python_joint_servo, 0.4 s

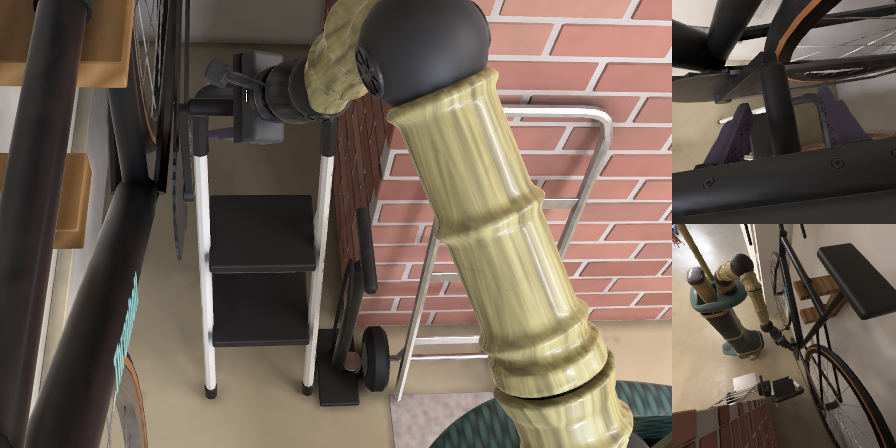R joints 59 47 -11 103 120 28 -7, 379 -564 1183, 54 -47 -69, 0 -82 57, 64. Torso joints 937. Camera 354 170 2014, -12 -54 -83, -99 7 10
arm.servo_j([1.032, 0.821, -0.189, 1.794, 2.094, 0.484, -0.124])
arm.gripper.move(0.064)
torso.move(0.937)

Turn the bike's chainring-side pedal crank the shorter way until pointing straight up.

arm.servo_j([1.043, 0.742, -0.199, 1.879, 2.069, 0.497, -0.128])
